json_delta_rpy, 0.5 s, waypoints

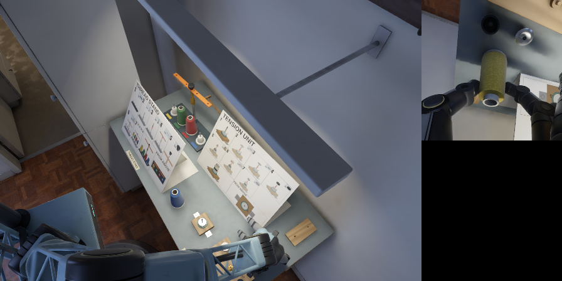R 709 -233 904, 38 11 -92, -40 92 -6, 35, tips 0 -30 176, 30 115 165, 0 29 178, -30 114 165. Base. Camera 419 -375 1982, 23 51 -83, 90 -44 -2

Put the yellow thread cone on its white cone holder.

{"arm": {"position": {"x": -2.0, "y": 6.7, "z": 24.1}, "rotation": {"roll": -0.7, "pitch": -0.1, "yaw": -0.2}, "grip": 0.13, "thumb": {"thumb_x": 0.0, "thumb_y": 16.5, "thumb_z": -5.0}, "index": {"index_x": 0.0, "index_y": -13.3, "index_z": 8.3}, "middle": {"middle_x": 0.0, "middle_y": -25.4, "middle_z": -8.9}, "ring": {"ring_x": 0.0, "ring_y": -15.3, "ring_z": 9.3}}, "base": {"forward": -0.1, "left": 0.1, "turn_left": 0.0}}
